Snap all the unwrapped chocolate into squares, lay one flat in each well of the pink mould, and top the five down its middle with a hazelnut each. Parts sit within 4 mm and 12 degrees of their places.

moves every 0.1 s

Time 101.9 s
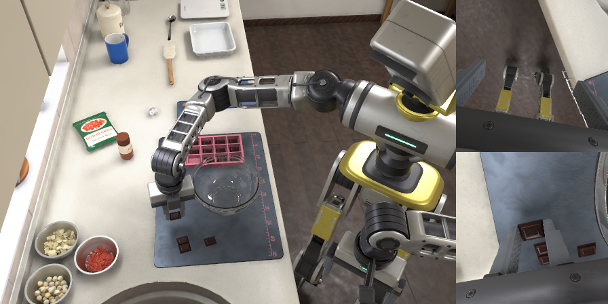C547 R463741419500600500597500525029e491691483 L562698344500600500417500556110e634654339

R484493560500506500500
R492498564500507500500
R504500564500507500500
R514501562500507499500
R521503560500506499500e532458542
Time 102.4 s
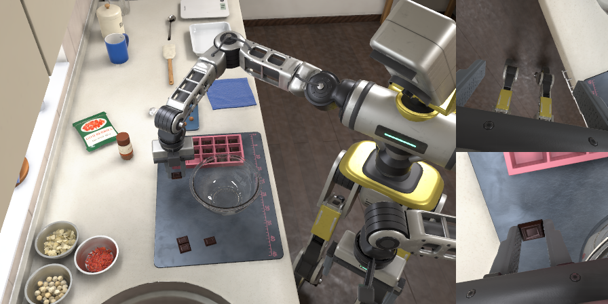C547 R464740454500600500599500512029e502673511 L562698344500600500417500556110e634654339

R526504557500505500500e535459535
R525504547500504500500e532469527
R521503535e525477517
R512502519500501499500e514487508
R504501507e504496502
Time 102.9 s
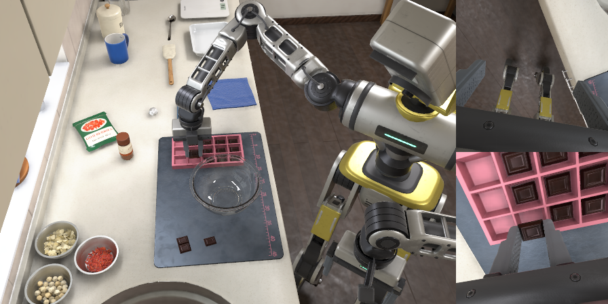C547 R474742473500600499600500508029e517657524 L562698344500600500417500556110e634654339

Re500502501
hold
hold
R500506500
R500512501
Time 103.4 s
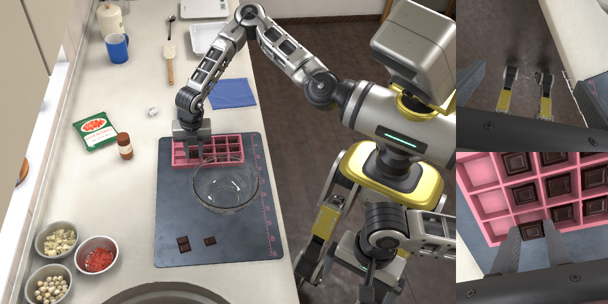C547 R474744473500600500600500508029e516658524 L562698344500600500417500556110e634654339

R500511501
R500506500
R500503500
R500501500500500500508
hold
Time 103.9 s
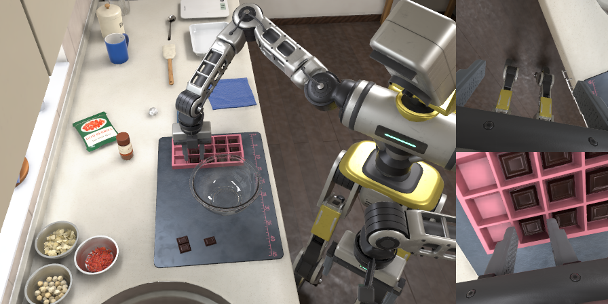C547 R474747473500600500600500508037e515659523 L562698344500600500417500556110e634654339

hold
R500496500
R499492499
R493488492500499500500
R486486483500498500500
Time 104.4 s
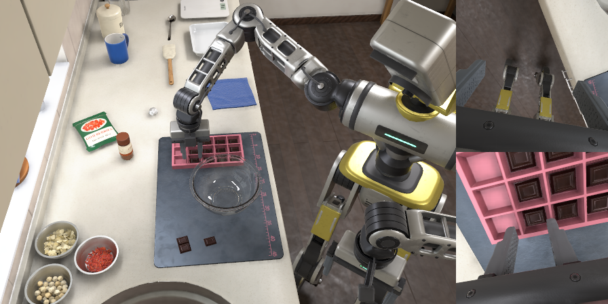C547 R472742471500600500600500509037e515659523 L562698344500600500417500556110e634654339

R477489470501497500500
R472494457500496500500
R475498449500495500500
R481500446500495501500
R490501443500494501500
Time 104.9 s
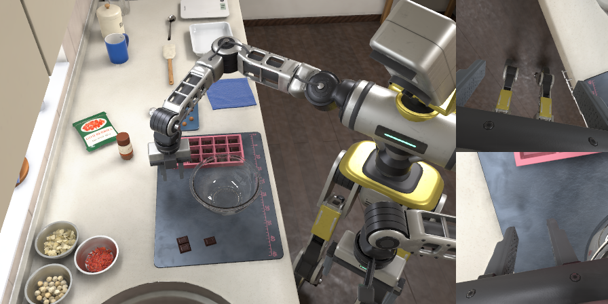C547 R460740445500600500599500517037e500676508 L562698344500600500417500556110e634654339

R499502442500494500500
R507504442500494500500
R511506443500495501500
R515508445500495501500e491518456
R517509448500496501500
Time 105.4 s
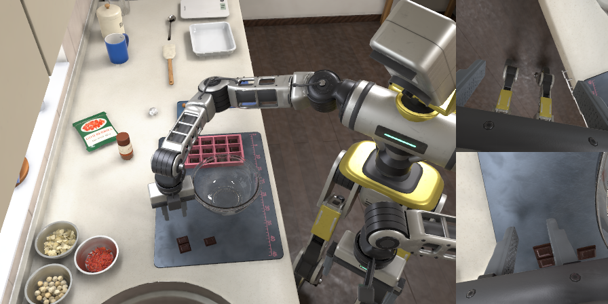C547 R465743417501600500596499526037e492692483 L562698344500600500417500556110e634654339

R515508457500497501500
R512507469
R506504484
R502501495499500500500
hold
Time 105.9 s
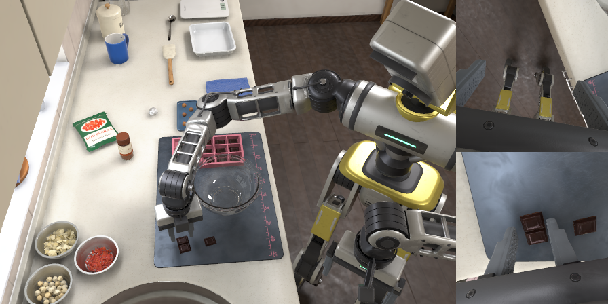C547 R470746403500600500596500529037e491696471 L562698344500600500417500556110e634654339

hold
R500507500
R501514500500499500500
R501514500
R500510500
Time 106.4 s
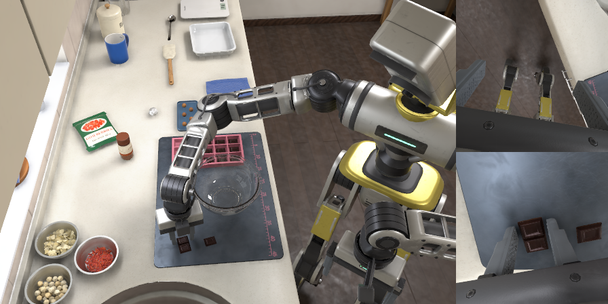C547 R470750403500600500595500530037e491697472 L562698344500600500417500556110e634654339

hold
R500502500500500500490
hold
hold
hold
R500500500501500500497
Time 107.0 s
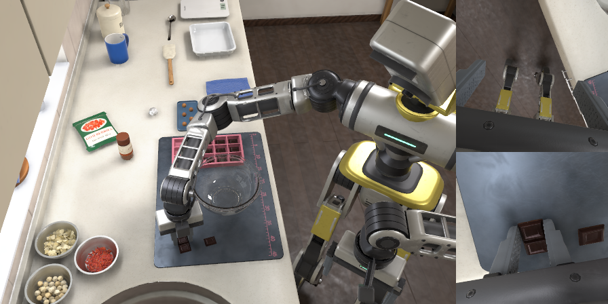C547 R470751403500600500595500530029e491697472 L562698344500600500417500556110e634654339

R500500500507500502500
R500498501512500503500
R500496501503500501500
R499492503491500498500
R497483508490501497500
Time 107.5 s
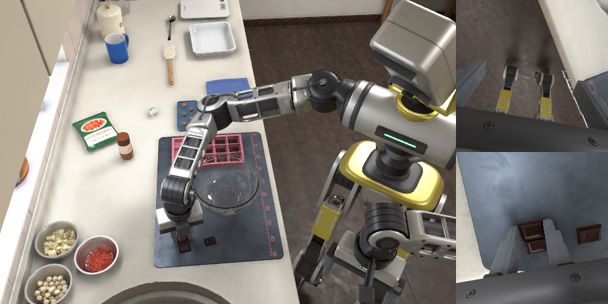C547 R469748404499600502596500529029e491697471 L562698344500600500417500556110e634654339

R495477514
R489479530500502500500
R484485547500504500500
R484492556500505499500
R485497558500505500500
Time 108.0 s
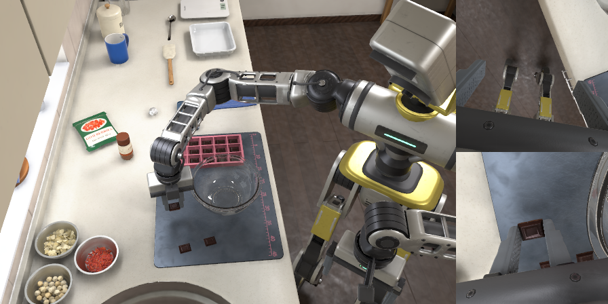C547 R463740423500600500597500524029e492689489 L562698344500600500417500556110e634654339

R488500558500505500500
R491500559500505500500
R495501559500505500500
R499502560501505499500
R501502560501505499500
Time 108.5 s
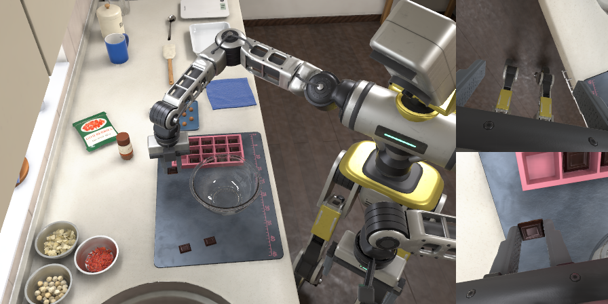C547 R459741459500600500599500514029e502672512 L562698344500600500417500556110e634654339

R502502559500505500500
R504502559500504500500e527473523
R506503557500503500500
R505503547500502500500
R504502534
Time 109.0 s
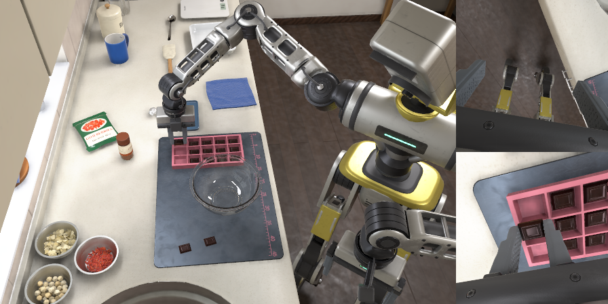C547 R461742486500600500600500508029e516657523 L562698344500600500417500556110e634654339

R502501518
hold
hold
R500500500
R500501500500501500500
R500506500
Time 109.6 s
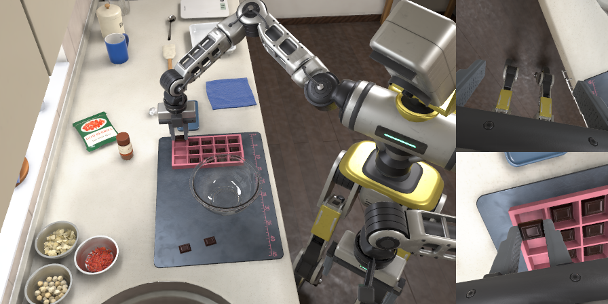C547 R462742491500600500600500508029e518656524 L562698344500600500417500556110e634654339

R500512500
R500511500
R500506500
R500503500
R500501500500500500508
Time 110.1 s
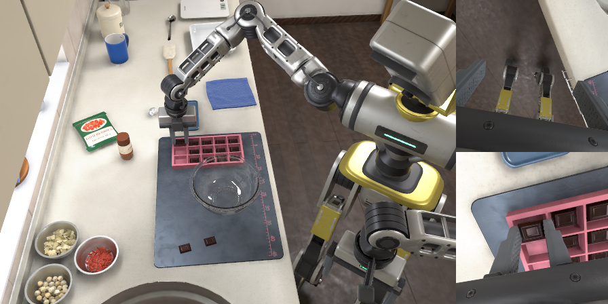C547 R462747491500600500600500507029e517657524 L562698344500600500417500556110e634654339

hold
hold
R500496500
R500492498
R499488487500499500500
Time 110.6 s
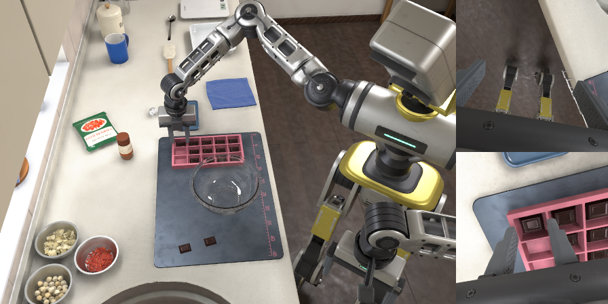C547 R462745491500600500600500507037e517657524 L562698344500600500417500556110e634654339

R498487474500498500500
R497490458500497499500
R496494445500497499500
R496497439500496500500
R496499438500495501500
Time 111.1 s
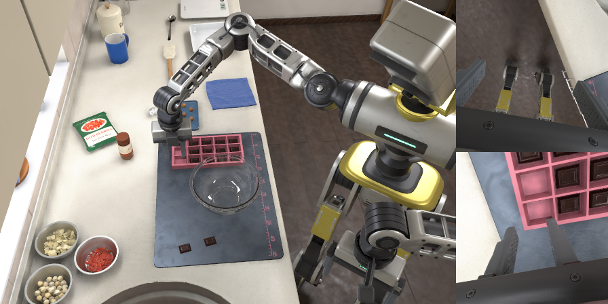C547 R460740466500600500599500513037e507665517 L562698344500600500417500556110e634654339

R497500438500495500500
R498500437500495500500
R501501437500495500500e477539458
R505502438500495500500
R509504439500495501500
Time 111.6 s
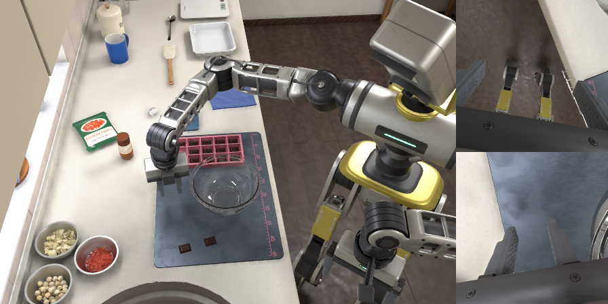C547 R460740432501600500597499522037e494686495 L562698344500600500417500556110e634653339

R513507440500495501500
R517508441500496500500
R520509444499497500500
R518508454499498501500
R514507467
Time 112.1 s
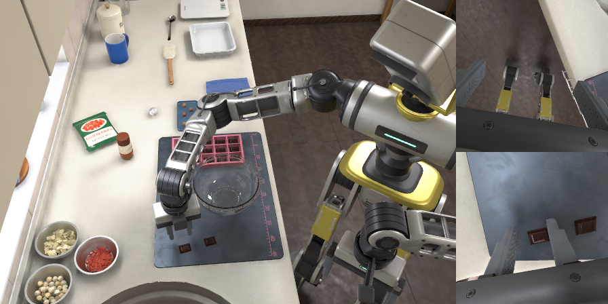C547 R470745401500600500596500529037e491697470 L562698344500600500417500556110e634653339

R508504483500499500500
R503501495
hold
R500500500
R500501500
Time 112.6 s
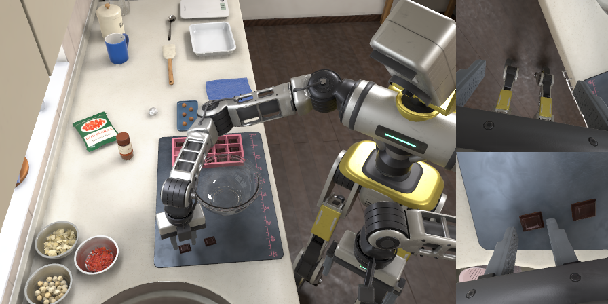C547 R472746397500600500595500530037e492698466 L562698344500600500417500556110e634653339

R500507500500501500500
R500513500
R500513500
R500509500
R500505500
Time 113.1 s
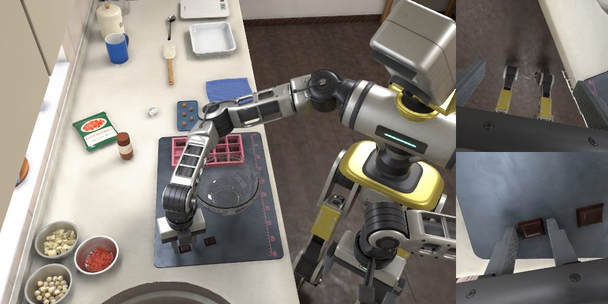C547 R472751397500600500596500529037e492699466 L562698344500600500417500556110e634654339

R500502500500500500490
hold
hold
hold
R500499500499500500497
R500496500
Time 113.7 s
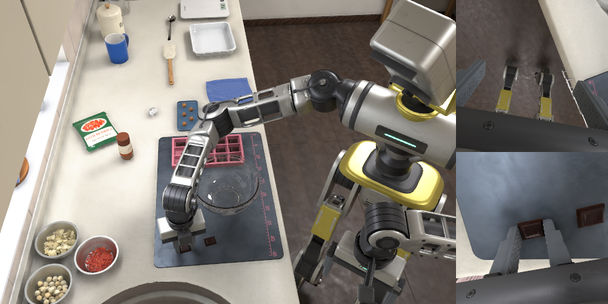C547 R472751397500600500596500529029e492699466 L562698344500600500417500556110e634654339

R499491502
R497481508500501500500
R493475518500502500500
R487479537500503500500
R483487555501504500500
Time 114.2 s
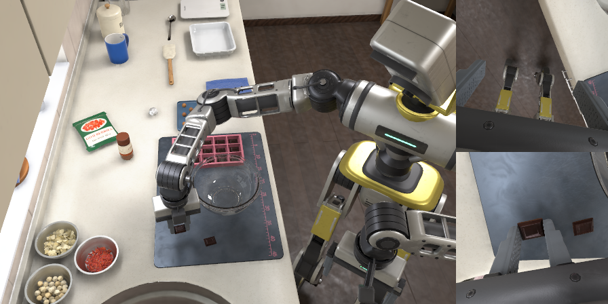C547 R468742406500600499597500526029e491695474 L562698344500600500417500556110e634654339

R482494563501505500500
R484498564500505499500
R487500565500506499500
R491500566500506500500
R496501566500505500500
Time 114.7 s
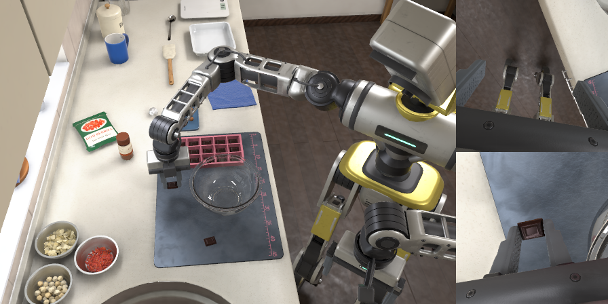C547 R460740445500600500599500515029e497680503 L562698344500600500417500556110e634654339

R500502566500505500500
R503503566500505500500e529459533
R505503564500505499500e529466527
R505503554
R504503541501501500500
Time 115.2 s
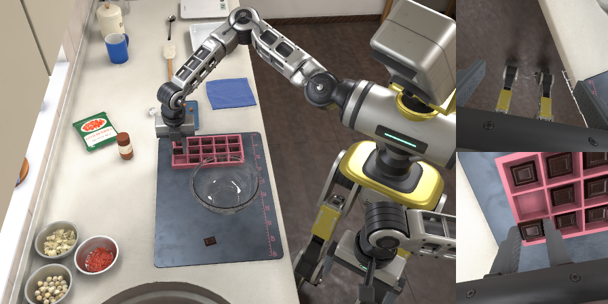C547 R462742478500600499600500508029e512660520 L562698344500600500417500556110e634653339

R503502522
hold
hold
hold
hold
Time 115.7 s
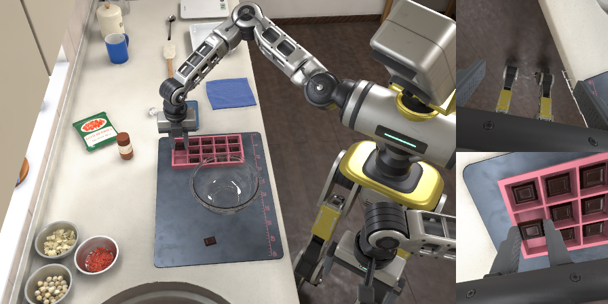C547 R463742481500600500600500508029e514657522 L562698344500600500417500556110e634653339

R500506501
R500512501
R500511500
R500506499
R500503500
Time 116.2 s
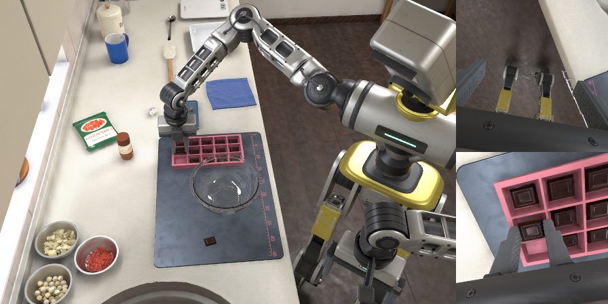C547 R463746481500600500600500508029e513658521 L562698344500600500417500556110e634653339

R500502500500500500508
hold
R500500500
hold
R500499500
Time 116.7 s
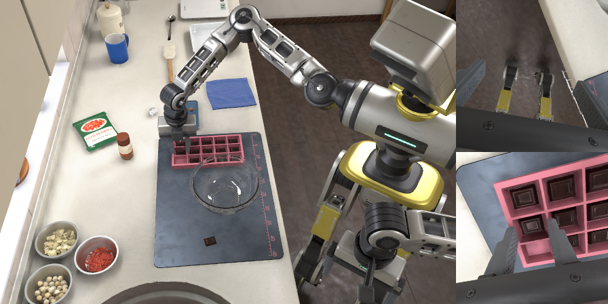C547 R463747481500600500600500508037e513659521 L562698344500600500417500556110e634653339

R500496500
R500492498
R498488489
R495486477500499500500
R493490460501497500500
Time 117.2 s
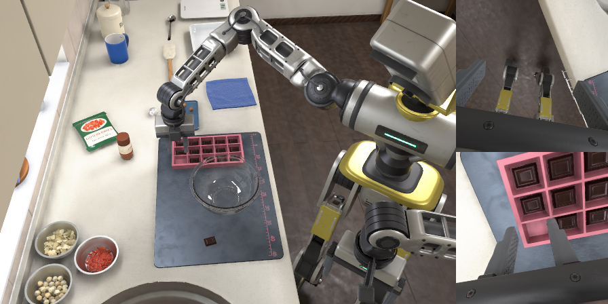C547 R461741474500600500600500509037e512659520 L562698344500600500417500556110e634653339

R492494446502496500500
R493497440502496500500
R494499440502496500500
R497500439502495501500
R502500439502495501500
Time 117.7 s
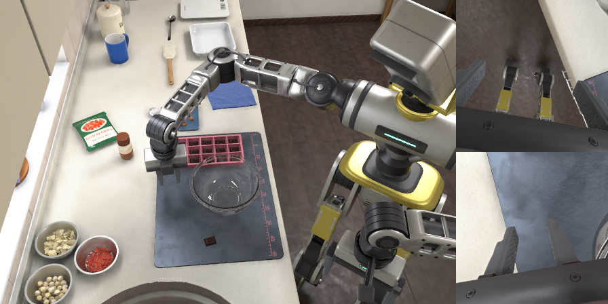C547 R459740441500600504598500518037e497681503 L562698344500600500417500556110e634653339

R508501440502495501500e484534452
R515502442502494501500e488524452
R525504446502494501500
R534506451502495501500
R542508458502496501500
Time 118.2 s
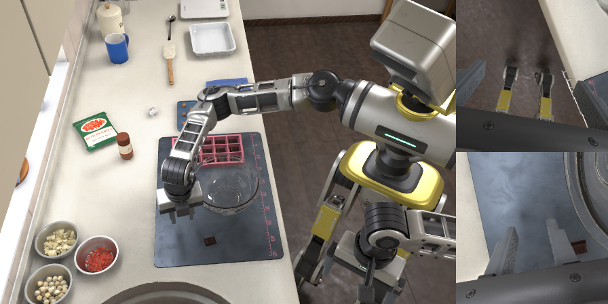C547 R472742411498600509596500527037e491695478 L562698344500600500417500556110e634653339

R546509466501497501500
R541508477501498500500
R531507486
R517504494
R506502498
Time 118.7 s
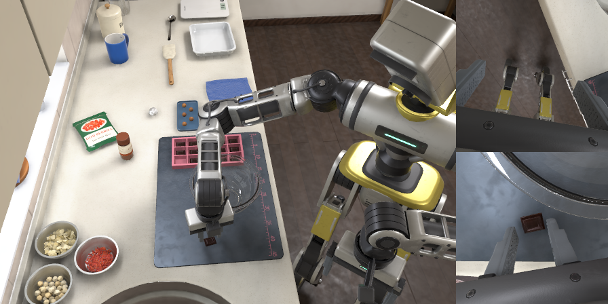C547 R488745402497599510596500529037e492700468 L562698344500600500417500556110e634653339

hold
hold
R500507500
R500513500
R500513500
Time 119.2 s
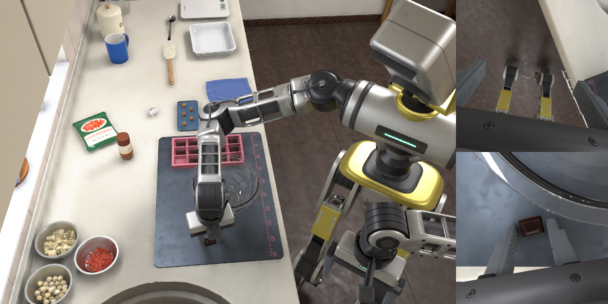C547 R488749402497599510596500529037e493701468 L562698344500600500417500556110e634654339

R499508500
R500505500
R500502500500499500490
hold
hold
hold
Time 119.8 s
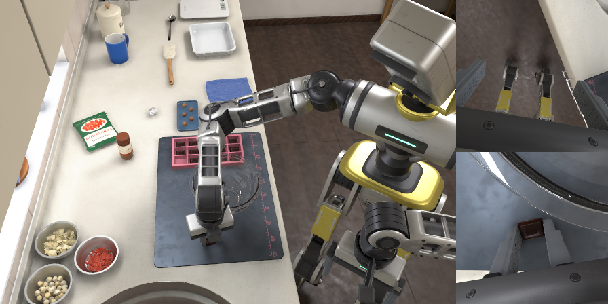C547 R488751402497599510595500530029e493702469 L562698344500600500417500556110e634653339

R500499500500501500497
R500496500
R499491501
R492482503
R482476507500501500500
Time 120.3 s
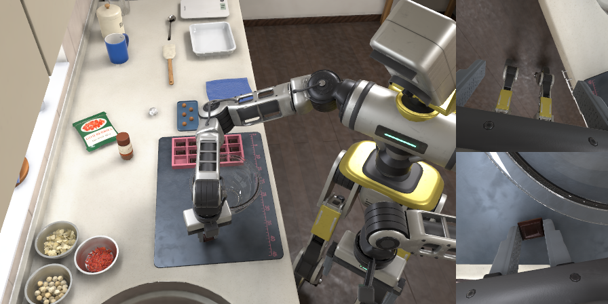C547 R486745403497599510596500529029e492700469 L562698344500600500417500556110e634654339

R467479517500504500500
R454487529500505500500
R453494540500505500500
R460498549500505500500
R472500556500506500500
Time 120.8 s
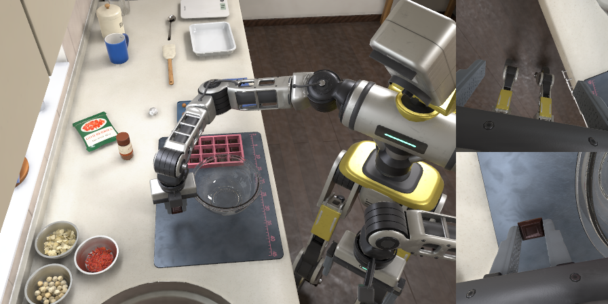C547 R464740423499600510598499520029e492693482 L562698344500600500417500556110e634654339

R483500561500506500500
R493501563500506501500
R499502564500506501500
R503503564500505500500
R505503562500504499500
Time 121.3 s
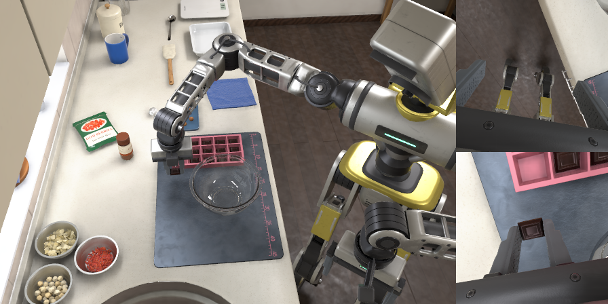C547 R461741455498600510599500510029e501674509 L562698344500600500417500556110e634654339

R506502552500503499500
R505502538500502500500e519477518
R503501520
R501500506
hold
hold
